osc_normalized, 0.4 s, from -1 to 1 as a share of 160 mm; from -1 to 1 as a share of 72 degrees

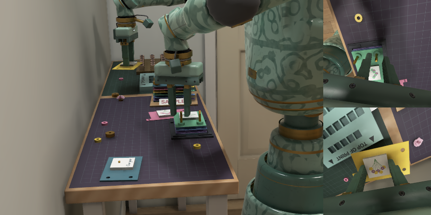R 463 -373 105, 1 0 -100, 38 93 1, 48. L 384 117 67, -1 0 -100, 87 -49 0, 25. Base. Camera 589 1147 406, -15 -94 -30, -98 17 -5

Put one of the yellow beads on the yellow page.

[-0.143, 0.540, 0.084, -0.003, 0.002, 0.043, 0.20, 0.293, -0.030, 0.202, -0.022, 0.005, 0.335, 0.48, 0.000, 0.000, 0.000]
